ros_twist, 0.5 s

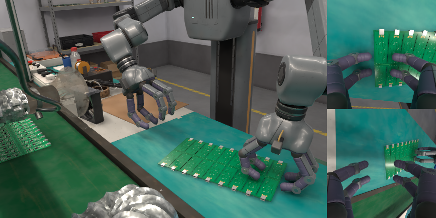R 680 268 73, -8 58 -81, -10 80 59, 62, tips 22 -41 168, 22 40 168, -22 40 168, -22 -40 168. L 642 616 0, 2 -12 -99, 21 -97 12, 45, tips 22 32 156, 22 -32 156, -22 -32 156, -22 32 156. Camera 1198 854 429, -63 -68 -38, -72 69 -5

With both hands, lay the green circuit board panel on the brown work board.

right_twist: {linear: {x: -0.003, y: 0.021, z: -0.045}, angular: {x: 0.00, y: 0.00, z: 0.00}}
right_gripper: {position: 0.062}
right_thumb: {thumb_x: 0.000, thumb_y: 0.000, thumb_z: 0.000}
right_index: {index_x: 0.000, index_y: 0.000, index_z: 0.000}
right_middle: {middle_x: 0.000, middle_y: 0.000, middle_z: 0.000}
right_ring: {ring_x: 0.000, ring_y: 0.000, ring_z: 0.000}
left_twist: {linear: {x: 0.031, y: -0.086, z: -0.006}, angular: {x: 0.00, y: 0.00, z: -0.12}}
left_gripper: {position: 0.045}
left_thumb: {thumb_x: 0.000, thumb_y: 0.000, thumb_z: 0.000}
left_index: {index_x: 0.000, index_y: 0.000, index_z: 0.000}
left_middle: {middle_x: 0.000, middle_y: 0.000, middle_z: 0.000}
left_ring: {ring_x: 0.000, ring_y: 0.000, ring_z: 0.000}
